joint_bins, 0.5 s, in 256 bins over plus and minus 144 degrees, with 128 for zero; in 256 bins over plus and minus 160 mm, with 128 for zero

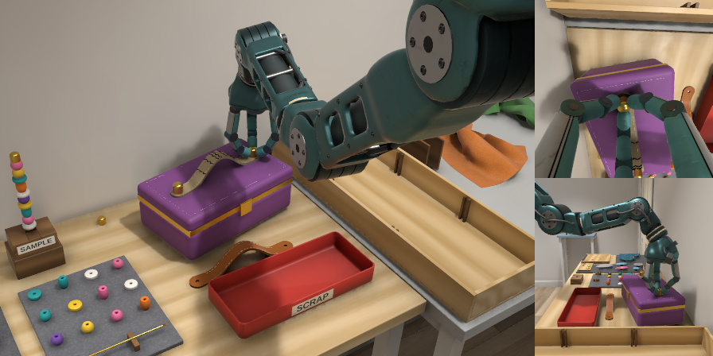R joints 30 40 64 -11 -65 -163, 569 -307 116, 0 0 -100, -69 72 0, 12, tips 0 -15 151, 12 7 151, -12 7 151. Torso joints 723. Base. Camera -95 508 754, 51 -66 -56, -78 -63 3

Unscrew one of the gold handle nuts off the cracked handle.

126 141 103 108 112 184 34 128 120 130 137 133 131 119 133 131 128 128 128 128
